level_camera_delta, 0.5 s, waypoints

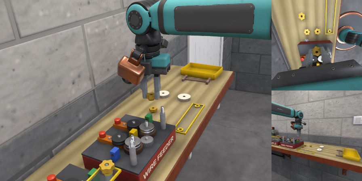R 16 331 679, -1 100 -1, 94 0 -35, 26. Camera 1350, -4 42 91, 100 9 0

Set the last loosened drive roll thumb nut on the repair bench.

R538594590501627498474
